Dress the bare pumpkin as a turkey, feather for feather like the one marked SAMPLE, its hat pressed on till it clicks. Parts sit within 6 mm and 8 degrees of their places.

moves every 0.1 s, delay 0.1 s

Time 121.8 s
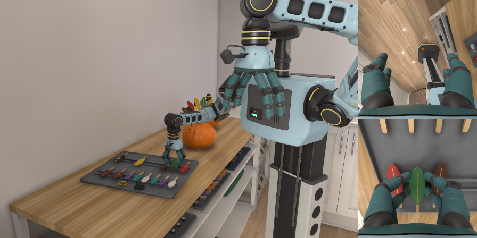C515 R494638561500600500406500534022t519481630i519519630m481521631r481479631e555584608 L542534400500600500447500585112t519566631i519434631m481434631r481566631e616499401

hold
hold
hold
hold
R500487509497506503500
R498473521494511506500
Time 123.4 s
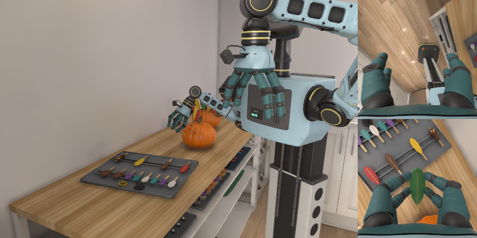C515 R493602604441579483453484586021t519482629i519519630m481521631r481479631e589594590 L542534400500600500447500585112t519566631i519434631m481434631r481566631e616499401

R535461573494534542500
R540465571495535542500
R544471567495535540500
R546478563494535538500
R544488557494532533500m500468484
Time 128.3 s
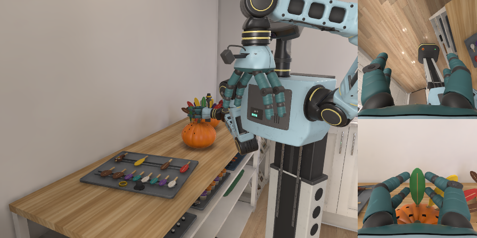C515 R519595654412501547547499588028t519478630i519522630m481524631r481476631e580611555 L542534400500600500447500585112t519566631i519434631m481434631r481566631e616499401

R502500499
R504500498
R508500496
R512500494500499500500m500499500r500501500
R516499486500494495500e509498497
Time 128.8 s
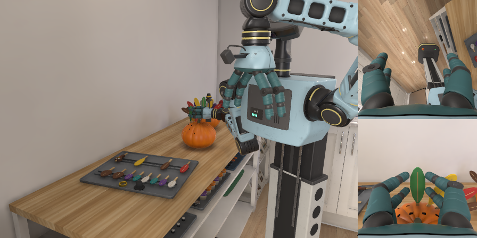C515 R521595653412501547547499588029t519477630i519523631m481524631r481475631e580611554 L542534400500600500447500585112t519566631i519434631m481434631r481566631e616499401

R518498476500485488500t500499501e516495503
R510499463500475481500i500501501e516494513
R498501453500466475500e519491523
R484505444500461471500
R473509436500459468500m500501500
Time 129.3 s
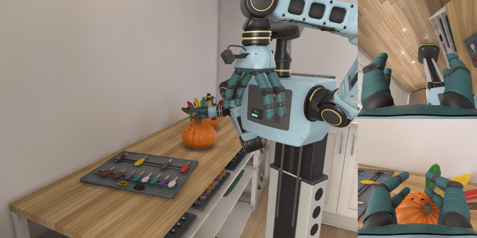C515 R523595640405519523522492597031t519476631i519524631m481523631r481476631e585610555 L542534400500600500447500585112t519566631i519434631m481434631r481566631e616499401

R466513430501460466500
R462516427502463465500
R461518425503467465500e511484539
R460519424504470466500
R461519422505473468500
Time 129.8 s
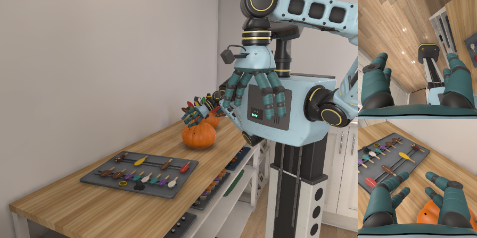C515 R510601612422559480470492595031t519476631i519524631m481524631r481476631e592604567 L542534400500600500447500585112t519566631i519434631m481434631r481566631e616499401

R461519422505475469500e480487550
R462520421507477471500e473482558
R464521420508478473500e459481559
R467521419509479476500e445482555
R469521417510480479500e429482549
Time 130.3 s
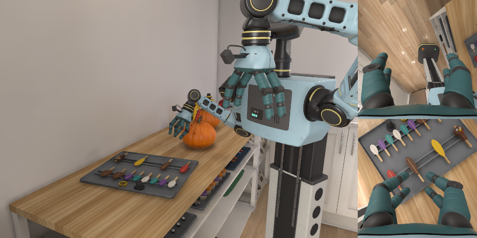C515 R495610581460586467440503580031t519476631i519524631m481524631r481476631e585599587 L542534400500600500447500585112t519566631i519434631m481434631r481566631e616499401

R471521416511480481500e417482540
R474522415513480484500
R477521417515480487500
R481521419516480491500
R486520426517480494500
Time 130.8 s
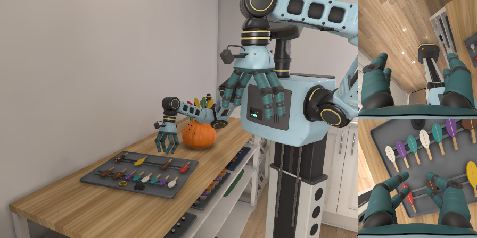C515 R484619548491597476422508562031t519476631i519524631m481524631r481476631e553592602 L542534400500600500447500585112t519566631i519434631m481434631r481566631e616499401

R490519435516481497500e422486472
R494518445515482498500
R497517453512483499500
R499518463509486500500e468502467
R500518473506489500500e479500477
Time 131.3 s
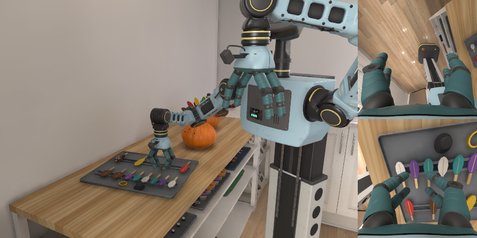C515 R481626525500600496409502542031t519476631i519524631m481524631r481476631e523587591 L542534400500600500447500585112t519566631i519434631m481434631r481566631e616499401

R501515484503493500500e488498487
R501509492501496500500
R501504497
hold
hold
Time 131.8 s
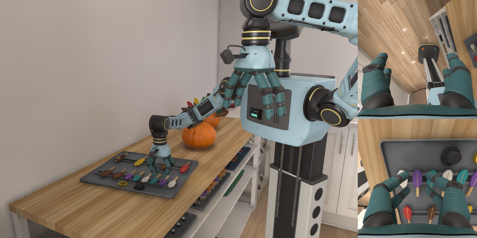C515 R481631519500600500406500534031t519476631i519524631m481524631r481476631e518587585 L542534400500600500447500585112t519566631i519434631m481434631r481566631e617499401

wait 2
R501507500
R501515500
R501523500
R501525500
R501523500500500501500
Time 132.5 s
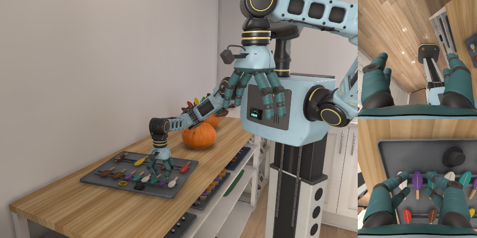C515 R481635519500600500406500534031t519476631i519524631m481524631r481476631e519588585 L542534400500600500447500585112t519566631i519434631m481434631r481566631e616499401

R501519500
R501514500
R501510500
R501506500
hold
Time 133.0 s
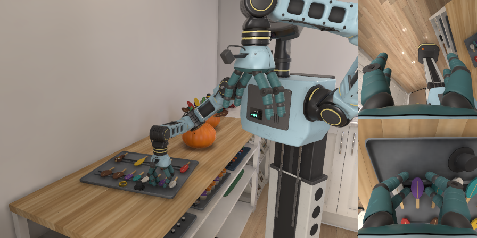C515 R481642519500600500406500534031t519476631i519524631m481524631r481476631e520590585 L542534400500600500447500585112t519566631i519434631m481434631r481566631e616499401

R501501501
hold
R501500501t500506500i500494500m500495500r500505500
hold
Rt500506500i500494500m500495500r500505500
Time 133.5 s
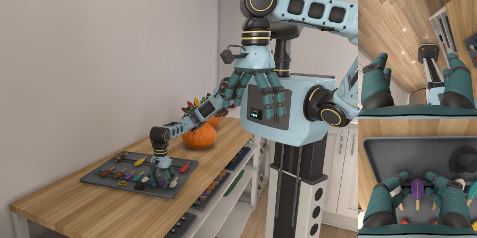C515 R481643519500600500406500534029t519477631i519523631m481524631r481477631e520590585 L542534400500600500447500585112t519566631i519434631m481434631r481566631e616499401

Rt500506500i500494500m500500499r500499500
Rt500506500i500494500m500500499r500499500
Rt500506500i500494500
Rt500506500i500494500m500500501r500501500
Rt500506500i500494500m500501501
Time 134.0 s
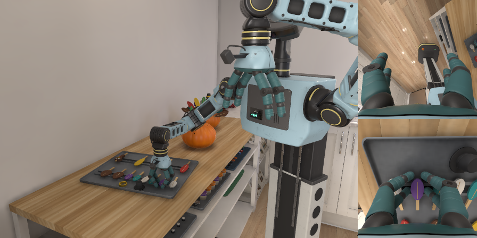C515 R481643519500600500406500534010t519488631i519514632m481522631r481478631e520590585 L542534400500600500447500585112t519566631i519434631m481434631r481566631e616499401

Rt500506500i500494500
Rt499505500i500494500
Rt499508496i500488494m500486496r500513496
Rt500515492i500477487m500473490r500526490
Rt500520487i500469479m500465483r500534483
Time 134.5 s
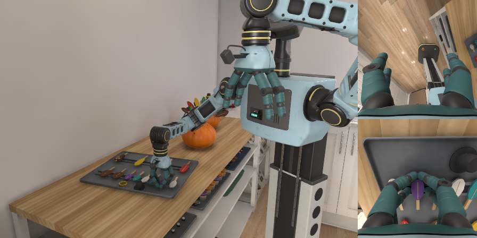C515 R481643519500600500406500534000t518495631i519507632m481522631r481480631e520590585 L542534400500600500447500585112t519566631i519434631m481434631r481566631e616499401

R501497500m500467483
R501493500
R501488500
R501484500
R501482500
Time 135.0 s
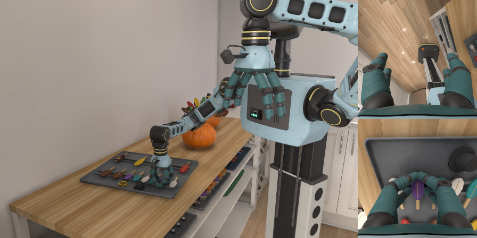C515 R481642519500600500406500534000t519496630i519506631m481520631r481482631e520590585 L542534400500600500447500585112t519566631i519434631m481434631r481566631e616499401

R501482501
R501486501
hold
hold
hold
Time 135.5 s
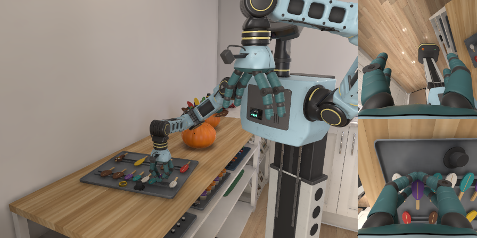C515 R481636519500600500406500534000t519496630i519506631m481520631r481482631e519589585 L542534400500600500447500585112t519566631i519434631m481434631r481566631e616499401

hold
R499490512498505499500
R498481526495510499500
R499475543493515498500
R501475553491517497500
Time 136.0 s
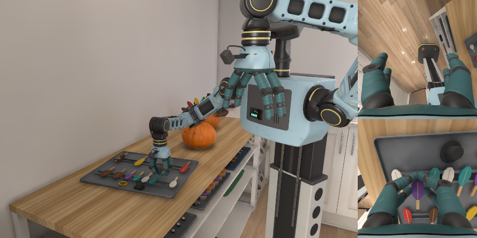C515 R480633523500600497408501540000t519496630i519506631m481520631r481482631e520587588 L542534400500600500447500585112t519566631i519434631m481434631r481566631e616499401

R504477556490518497500
R507478556490517497500e543483539
R511477560490518498500e558503528
R516475568491521499500
R522473578491524502500
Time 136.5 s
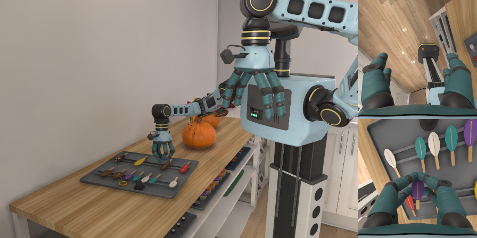C515 R482624544501598482420512559000t519496630i519506631m481520631r481482631e534579605 L542534400500600500447500585112t519566631i519434631m481434631r481566631e616499401

R527472584492526504500
R532471586493527506500
R536471585494528508500
R539470583494529511500
R542471581494530513500
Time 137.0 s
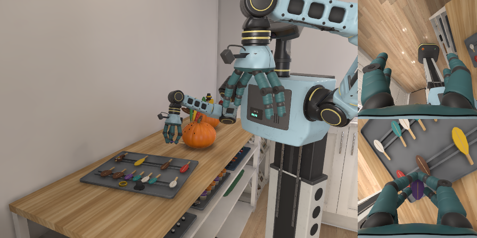C515 R492612575486595471444516581000t519496630i519506631m481520631r481482631e567587605 L542534400500600500447500585112t519566631i519434631m481434631r481566631e616499401

R544471579493531515500
R546472578493532517500
R547472577492533520500
R548473577491534522500
R549475576491535524500
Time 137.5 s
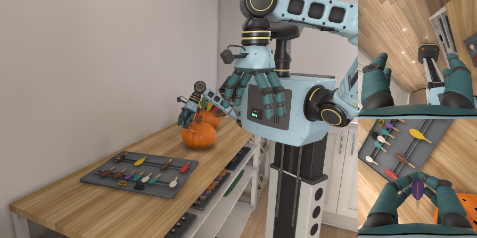C515 R507600606453584474478517596000t519496630i519506631m481520631r481482631e590592592 L542534400500600500447500585112t519566631i519434631m481434631r481566631e616499401

R549476575490535525500
R549478575490536527500
R549480575491537529500
R549483576492538532500
R548487576493538533500
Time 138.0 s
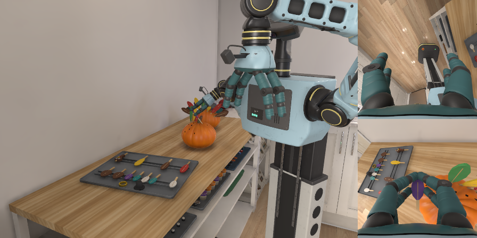C515 R524589636419558495515529594000t519496630i519506631m481520631r481482631e596596581 L542534400500600500447500585112t519566631i519434631m481434631r481566631e616499401

R544492575494537535500
R538499572496536535500
R527508564499532533500
R514517553500527528500
R501523537501520521500
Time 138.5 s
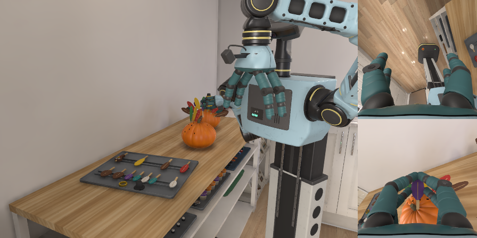C515 R538585665407518533538548580000t519496630i519506631m481520631r481482631e590603576 L543534400500600500447500585112t519566631i519434631m481434631r481566631e616499401

R493523522501513514500
R491518510
R494512503
hold
R500503500499501501500
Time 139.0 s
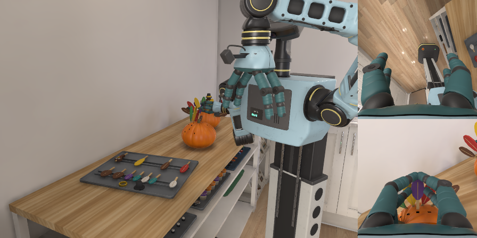C515 R536592672411503546541553575000t519496630i519506631m481520631r481482631e580608573 L542534400500600500447500585112t519566631i519434631m481434631r481566631e616499401

R500501500
hold
hold
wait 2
R501501498
R501503497
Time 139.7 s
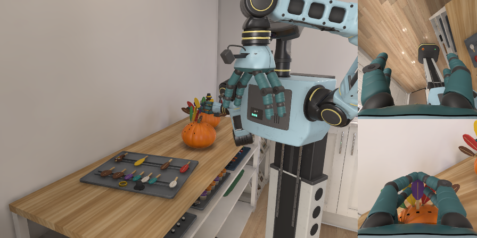C515 R536592672412503547541554574000t519496630i519506631m481520631r481482631e580608573 L542534400500600500447500585112t519566631i519434631m481434631r481566631e616499401

R500505496
R500506496
R499506496
R499506496
R498506496
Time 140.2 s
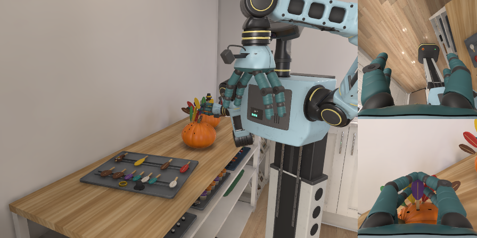C515 R536594671412503547541554574000t519496630i519506631m481520631r481482631e579609571 L542534400500600500447500585112t519566631i519434631m481434631r481566631e616499401

R498507496
R498507496
R498507496
R499506497
R499506497
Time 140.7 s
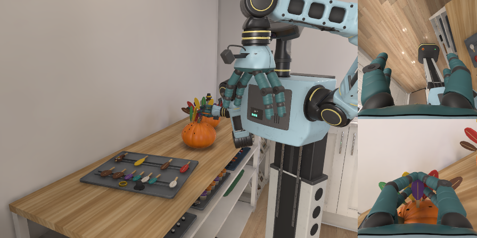C515 R535597669412503547541554574000t519496630i519506631m481520631r481482631e578610569 L542534400500600500447500585112t519566631i519434631m481434631r481566631e616499401

R499506496
R498507496
R498507496
R498507496
R499506497
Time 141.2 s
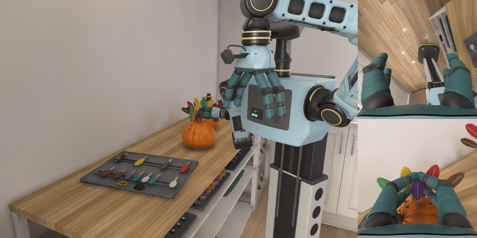C515 R534599668412503547541554574000t519496630i519506631m481520631r481482631e578610567 L542534400500600500447500585112t519566631i519434631m481434631r481566631e616499401

hold
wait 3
Rt500517490i500473482m500469485r500530485
Rt500505496i500486491m500480492r500519492
Rt500489500i500507498m500495498r500503498
Rt500482501i500517500m500503500r500495500
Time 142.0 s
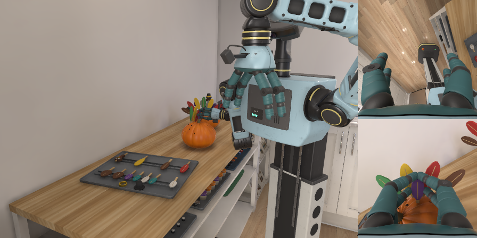C515 R534601667412503547541554574000t519495630i519506630m481520631r481481631e577611566 L542534400500600500447500585112t519566631i519434631m481434631r481566631e616499401

Rt500483501i500517501m500504500r500495500
Rt500489501m500504500
Ri500506501m500502500
hold
R501500499r500501500
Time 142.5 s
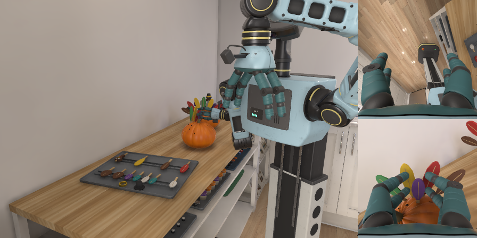C515 R534601667412503547541554574030t519476631i519523631m481524631r481476631e577611566 L542534400500600500447500585112t519566631i519434631m481434631r481566631e616499401

R503500498r500501500
R506500497
R511499495
R513495489502498497500r500499500
R512485477505494492500
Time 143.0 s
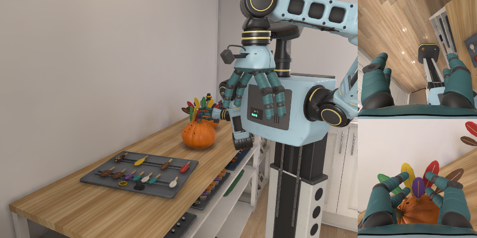C515 R536601666412503547541554574031t519476631i519523631m481524631r481477631e578611566 L542534400500600500447500585112t519566631i519434631m481434631r481566631e616499401

R503475463510488485500
R487469449513481478500e524494492
R471471439516474473500
R459478433516469470500
R452489430516465468500
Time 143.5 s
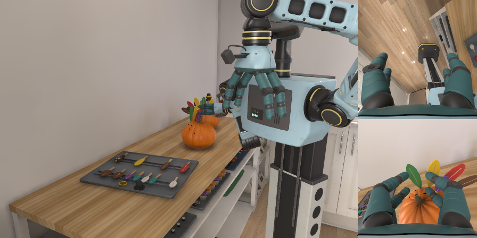C515 R533592649407520530535532588031t519476631i519523631m481524631r481476631e585609562 L543534400500600500447500585112t519566631i519434631m481434631r481566631e616499401

R450499429516463467500
R450506429516462467500
R451512428515462467500
R453517428514462468500
R454521427513462470500
